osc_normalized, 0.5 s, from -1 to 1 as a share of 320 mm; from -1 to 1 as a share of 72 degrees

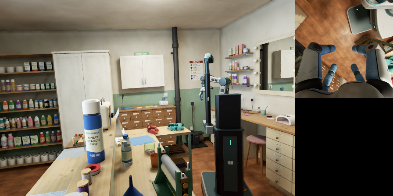R 406 127 288, 0 0 -100, -46 89 0, 73, tips 0 -46 157, 45 0 157, 0 46 158, -45 0 157. Base. Camera -1851 450 564, 98 18 -10, 18 -98 -6

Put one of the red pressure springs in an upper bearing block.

[0.000, 0.000, 0.000, 0.000, 0.000, 0.000, 0.09, 0.000, 0.000, 0.000, 0.000, 0.000, 0.000, 0.000, 0.000, 0.000, 0.000, 0.000, 0.000, 0.419, 0.042, 0.166]
